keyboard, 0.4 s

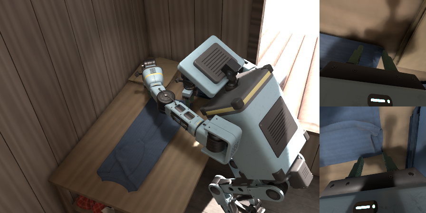R 72 1359 1520, 0 100 1, 44 -1 90, 55. L -150 1357 1630, -1 100 0, 43 1 90, 55. Base. Camera 1402, -5 67 74, 100 8 0

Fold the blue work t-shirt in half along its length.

R> a2 f9 s4 L> a2 f9 s3
